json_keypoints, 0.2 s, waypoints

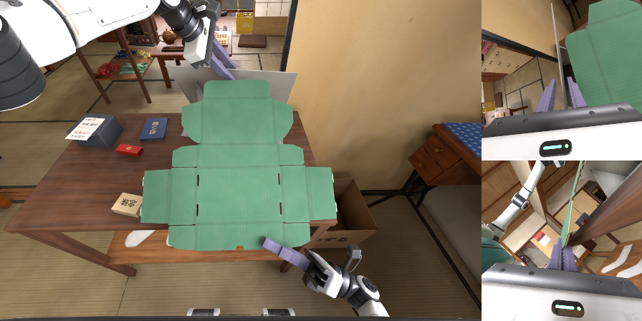R 296 -66 777, 38 89 27, 57 1 -82, 3. L 731 32 1001, 39 -48 -78, -86 10 -50, 30. Base. Head 0 50. Camera 147 0 1276, 64 0 -77, 0 -100 0
{"right": {"points": [251.4, -172.8, 744.6, 289.9, -66.6, 786.6, 302.9, -66.4, 767.9]}, "left": {"points": [683.4, 89.0, 1095.0, 709.4, 34.1, 988.5, 752.1, 29.1, 1013.0]}, "base": [0.0, 0.0, 0.000], "head": [0.000, 0.872]}

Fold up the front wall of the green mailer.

{"right": {"points": [251.4, -172.7, 744.6, 289.9, -66.6, 786.8, 302.7, -66.3, 768.5]}, "left": {"points": [682.5, 90.1, 1095.9, 708.4, 35.1, 989.5, 751.1, 30.2, 1014.0]}, "head": [-0.003, 0.872]}
